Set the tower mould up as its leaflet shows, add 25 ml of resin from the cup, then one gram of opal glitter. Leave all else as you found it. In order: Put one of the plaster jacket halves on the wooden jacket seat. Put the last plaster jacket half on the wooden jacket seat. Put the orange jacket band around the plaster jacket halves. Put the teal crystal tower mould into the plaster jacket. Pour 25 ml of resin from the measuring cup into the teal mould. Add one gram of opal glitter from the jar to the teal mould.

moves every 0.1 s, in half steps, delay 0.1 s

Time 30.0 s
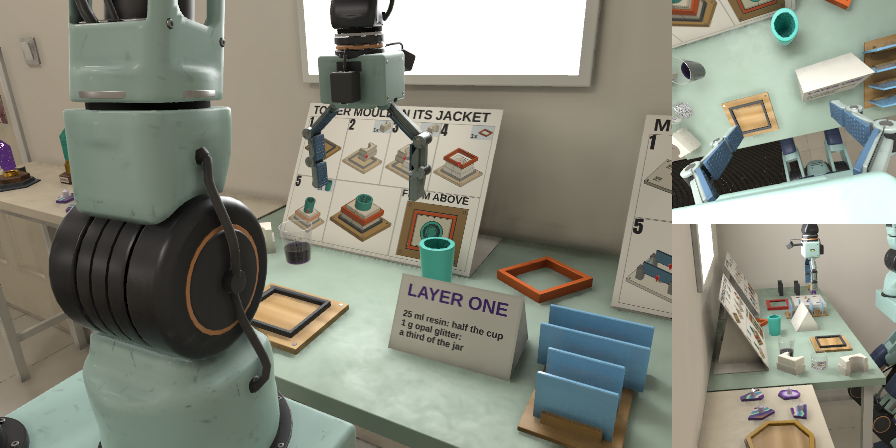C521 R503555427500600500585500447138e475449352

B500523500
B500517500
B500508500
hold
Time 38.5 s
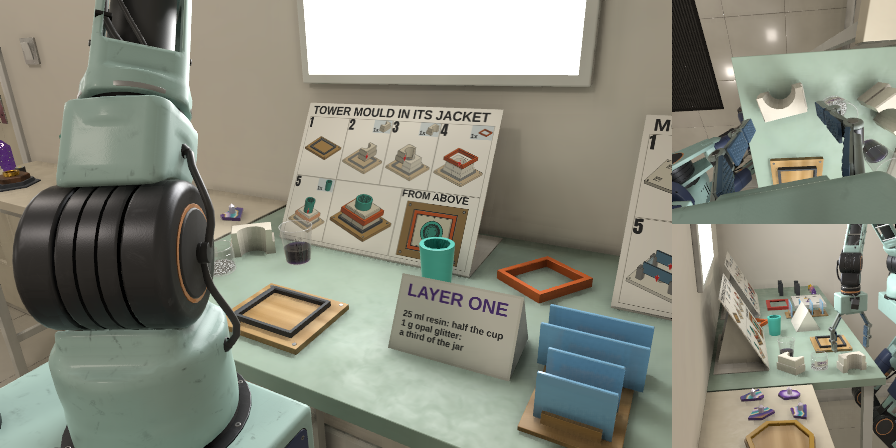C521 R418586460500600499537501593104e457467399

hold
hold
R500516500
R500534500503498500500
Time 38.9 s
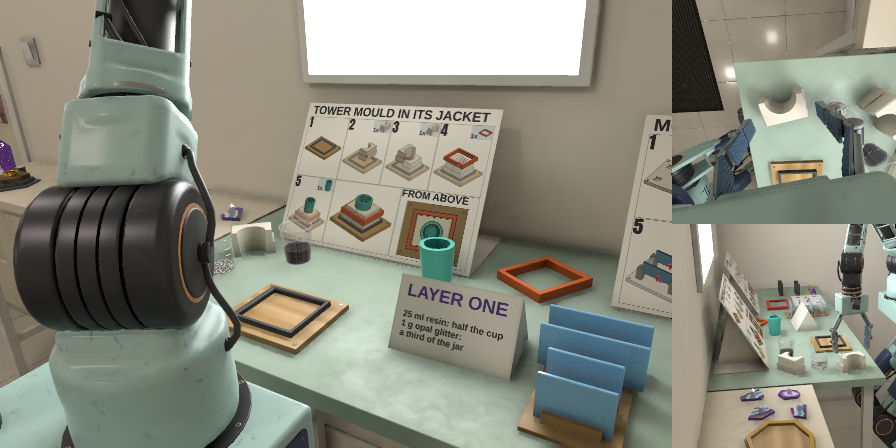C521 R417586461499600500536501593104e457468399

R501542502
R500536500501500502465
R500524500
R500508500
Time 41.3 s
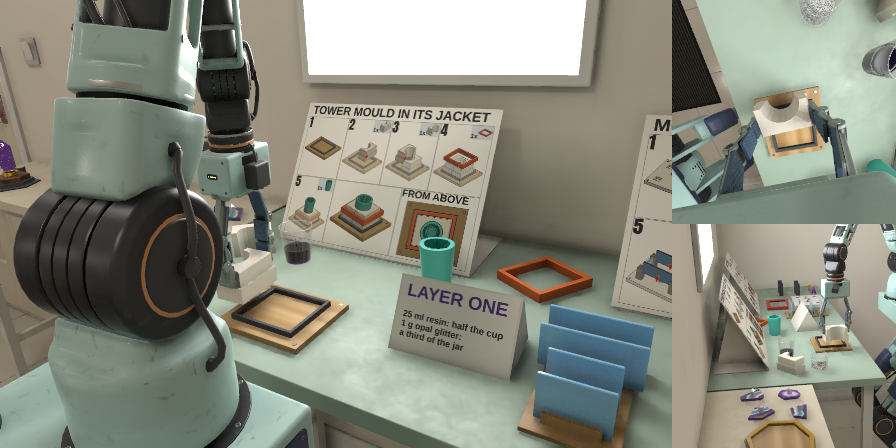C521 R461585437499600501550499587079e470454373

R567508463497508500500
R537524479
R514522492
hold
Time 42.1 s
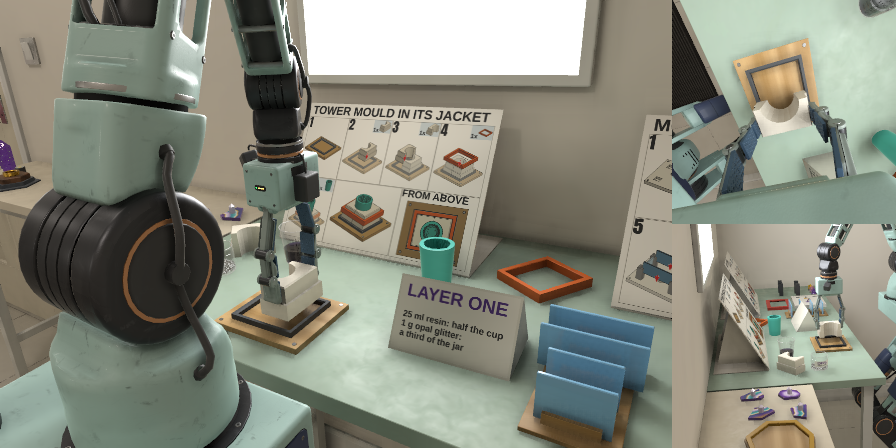C521 R476587429499600500555500584079e474453369

R501518502
R498516501
R500516500
R502514499
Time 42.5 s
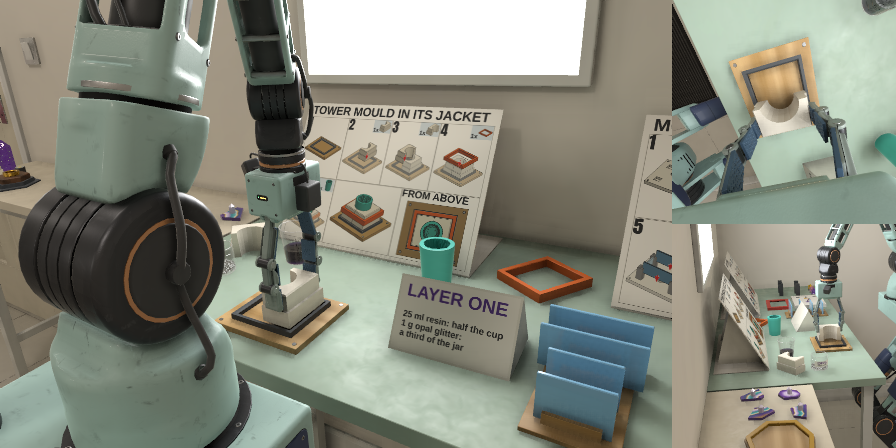C521 R476591429499600501555499584079e475454372

hold
R500502500
hold
hold
R500504500501500502519
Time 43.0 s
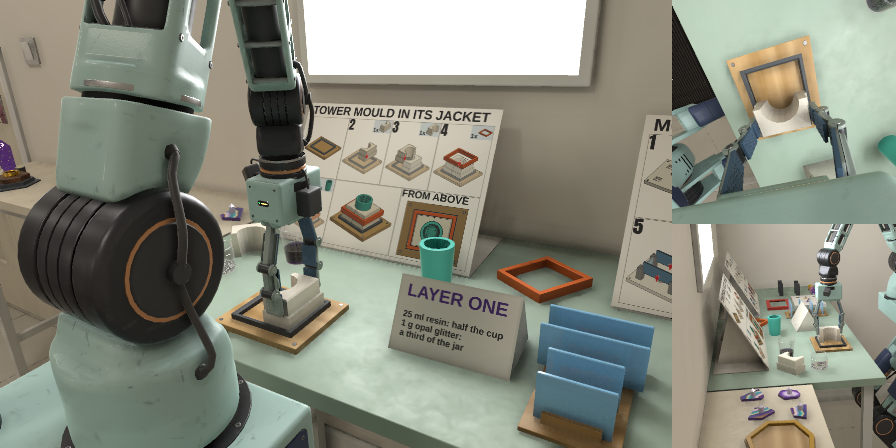C521 R477593429499600501555500584079e476454373

hold
hold
R500500500
hold
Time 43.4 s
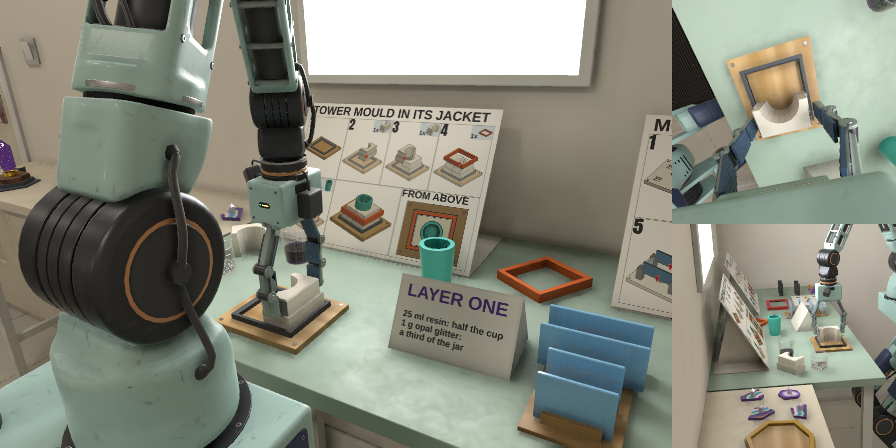C521 R477593429498600502555500584098e476455373

hold
R500488500
R500466500
R495448514500506500500
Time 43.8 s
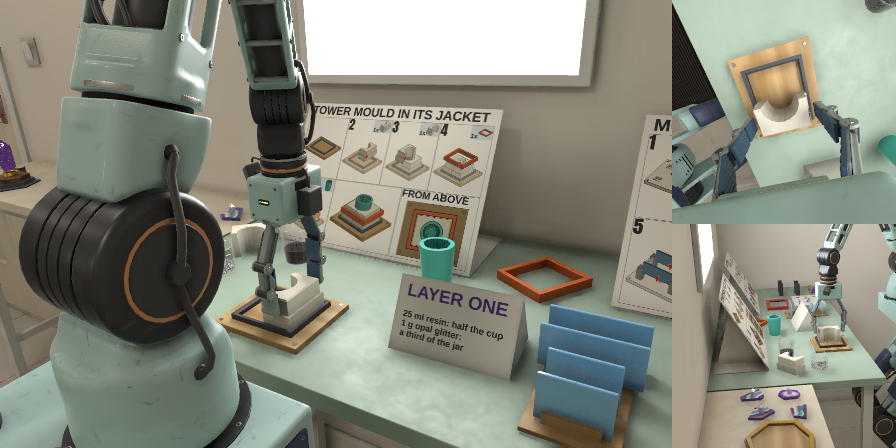C521 R477591429498600502555500584098e476454372

R485442537499514498500
R475456565499520498500
R468480586500528500500
R466498597500532500505
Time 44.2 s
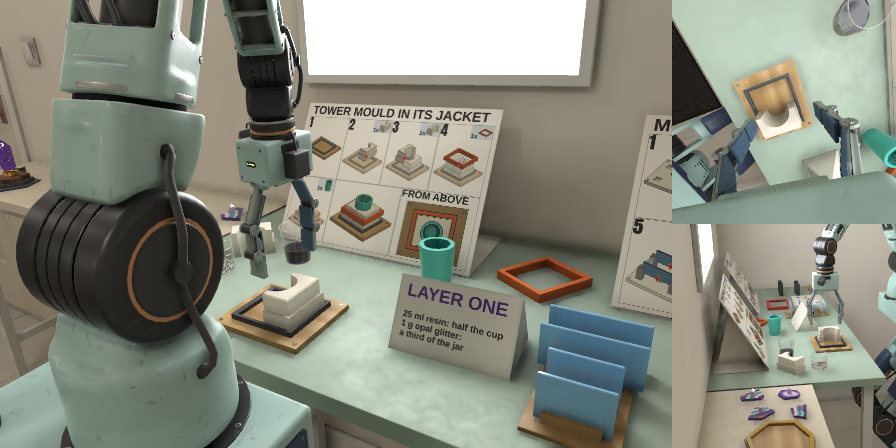C521 R473581439499600502564499577098e472453370

R463504602500534500500
R462504601500534500500
R463502599500534500500
R463502599500534500500
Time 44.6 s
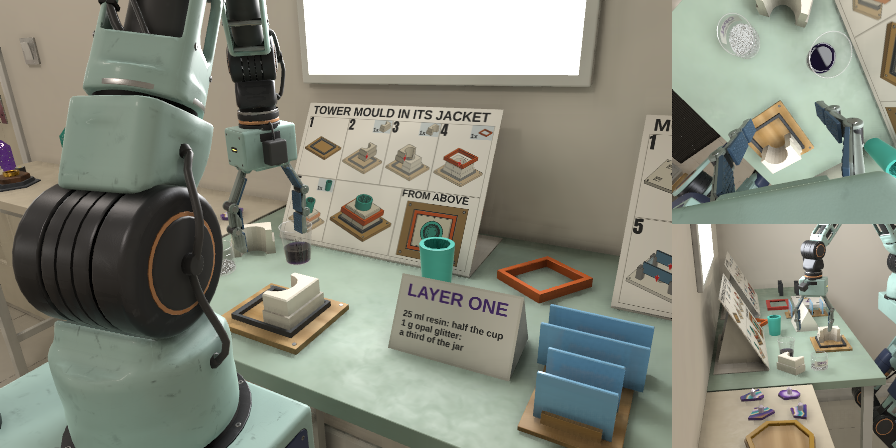C521 R465581461499600501582500558103e473460386

R465502598502534499500
R463502599503534500500
R463502599503532500500
R463502599502532499500
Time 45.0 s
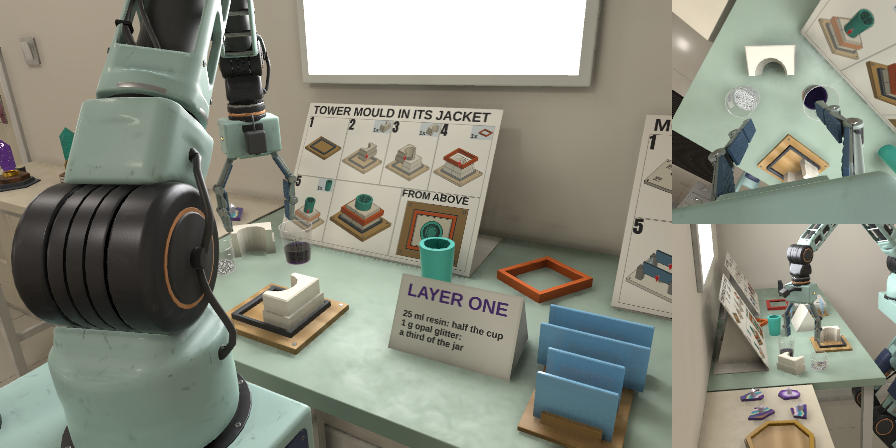C521 R457581482499600500594501535103e469471402

R464502597502532499500
R472512578503526500500
R483528546503514500500
R495528519503506500500
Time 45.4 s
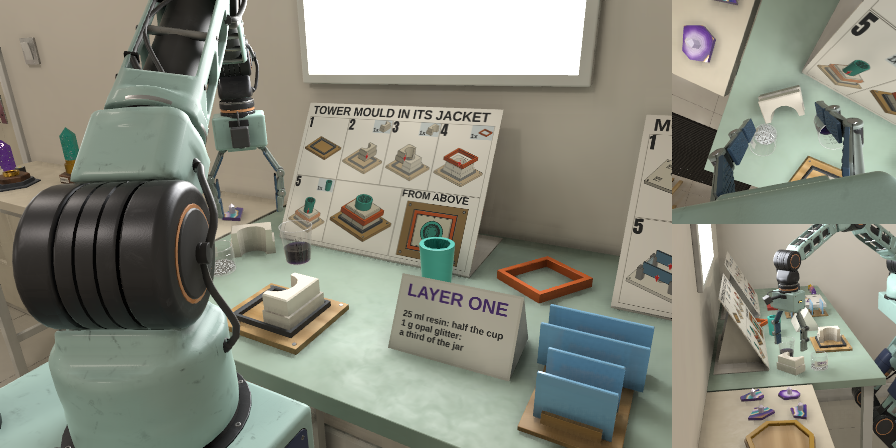C521 R450583500500600499599500515103e462487416

hold
R501502502
hold
hold
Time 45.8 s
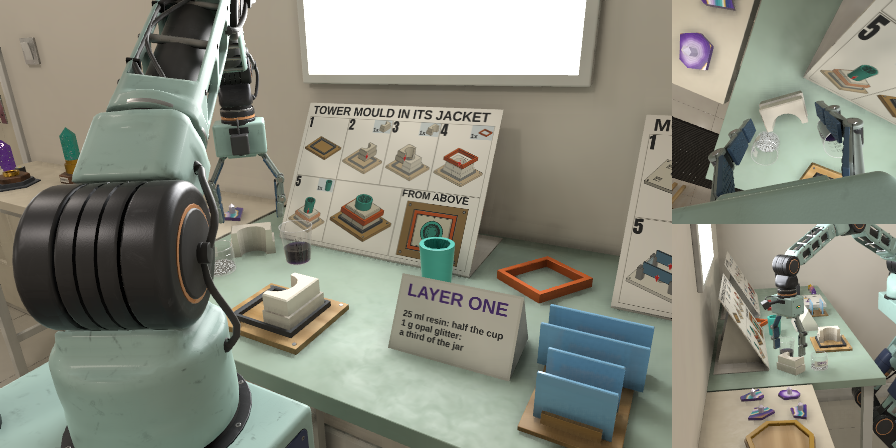C521 R450586502500600500599500513103e461490418

R497516500500498500500
R497534500500496500500
R497542500
R500538500500500500465
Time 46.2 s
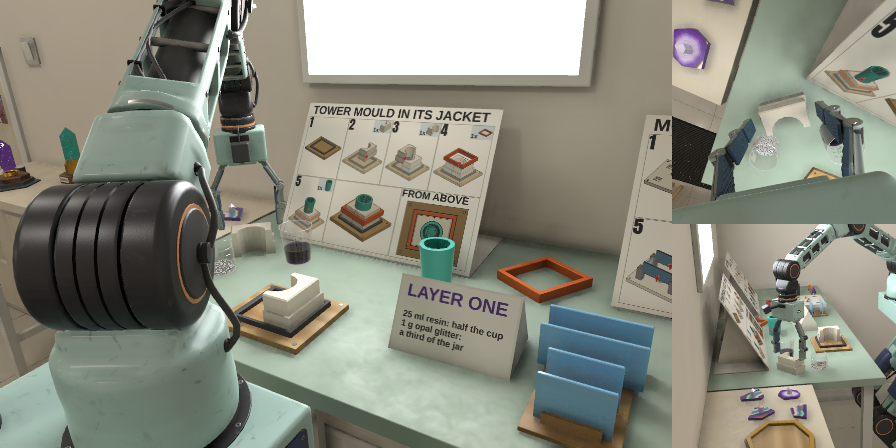C521 R449591502500600500599500515103e461492419

R500524500
hold
hold
hold
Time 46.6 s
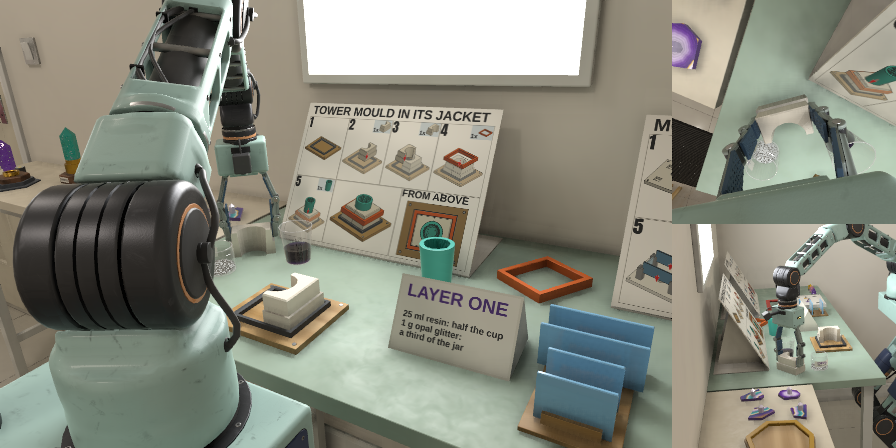C521 R449595502500600500599500514079e461494420

hold
R500496500
R500474500
R499448498
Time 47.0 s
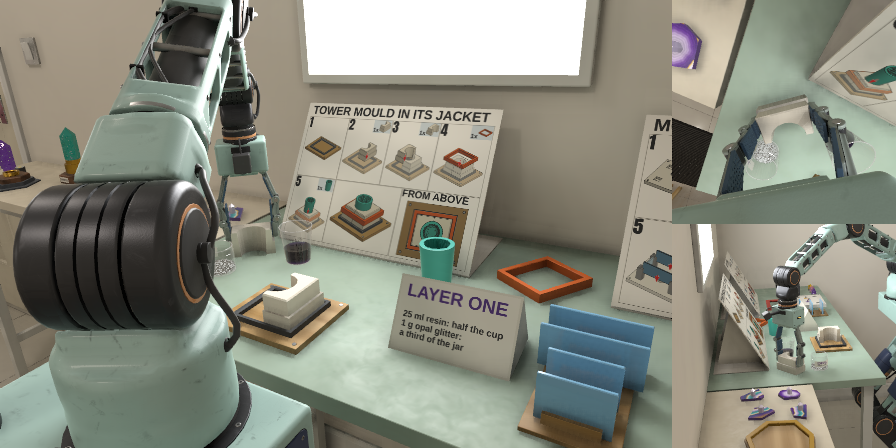C521 R449595502500600500599500514079e461494420

R499416496
R503402488500496500500
R510412457500484500500
R517438424498470501500
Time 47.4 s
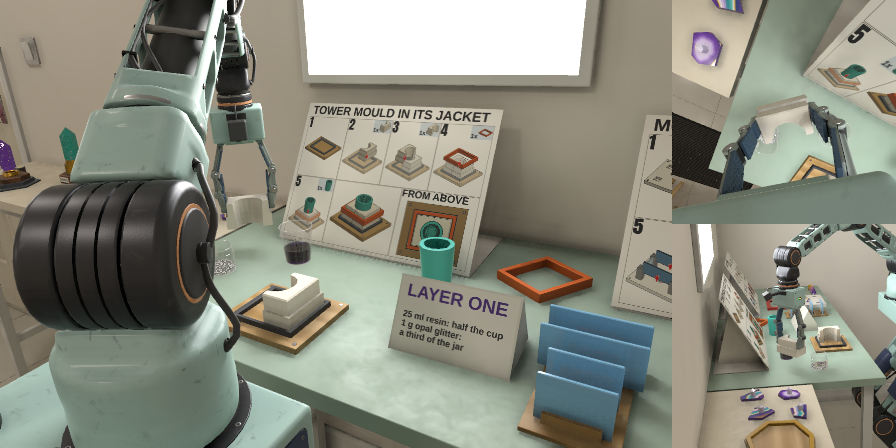C521 R450577500500600501599500517079e461487416

R521468403498462501500
R522488394497458500500
R522500392497458500500
R524500390497458500500
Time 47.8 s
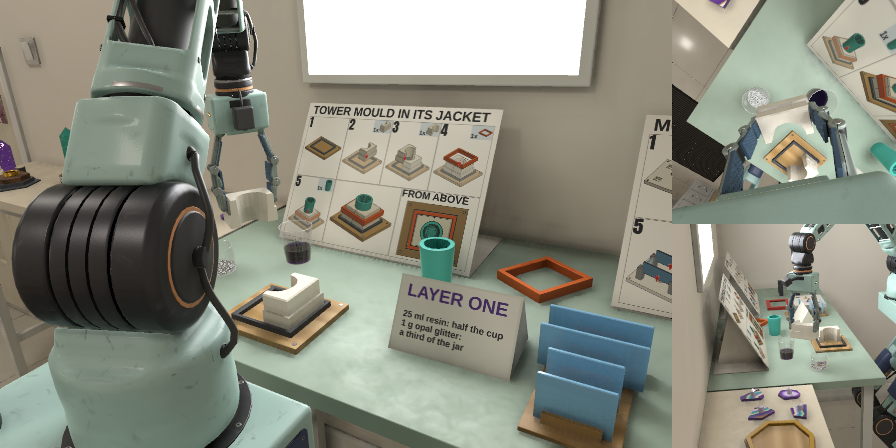C521 R454571478499600501589500545079e466469400

R524498390497460500500
R523498389497458500500
R523498389498458501500
R522506394498458501500
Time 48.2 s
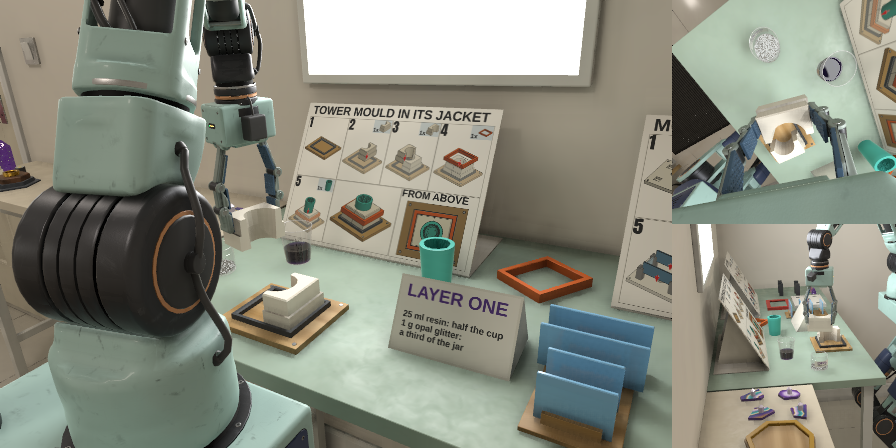C521 R459571454499600501571500570079e469457381

R516536419497468500500
R510568447497480500500
R505576474
R503560490
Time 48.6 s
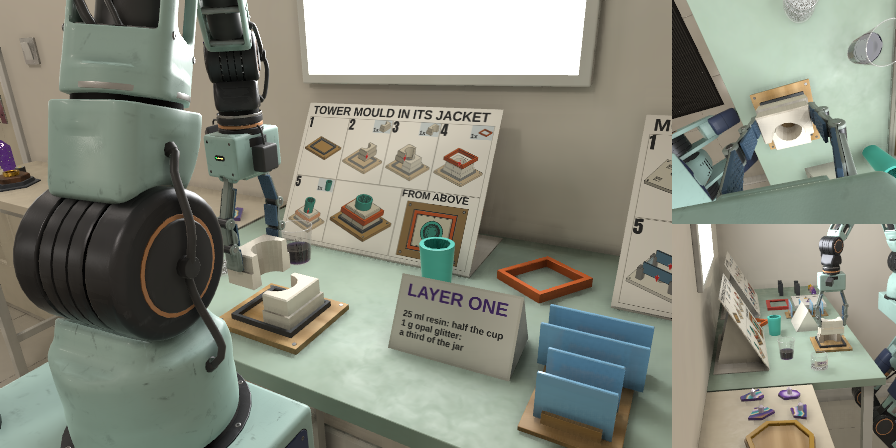C521 R462581439499600500555500584079e469453372

R500532500
hold
R500498500
hold
